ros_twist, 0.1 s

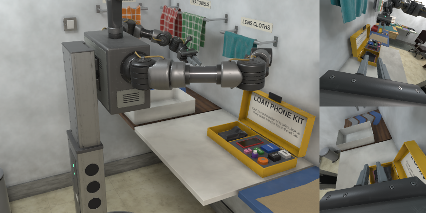R 595 -125 1088, 0 76 -65, 100 0 0, 22. L 583 208 1110, 15 -93 -33, -99 -16 0, 25. Base. Camera -403 -1389 1648, 39 83 -39, 90 -43 1

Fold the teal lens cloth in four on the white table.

right_twist: {linear: {x: 0.023, y: -0.009, z: 0.118}, angular: {x: 0.60, y: 0.00, z: 0.05}}
right_gripper: {position: 0.022}
left_twist: {linear: {x: 0.069, y: -0.013, z: 0.048}, angular: {x: -0.44, y: -0.07, z: 0.00}}
left_gripper: {position: 0.025}
cmd_vel: {linear: {x: 0.000, y: 0.000}, angular: {z: 0.00}}
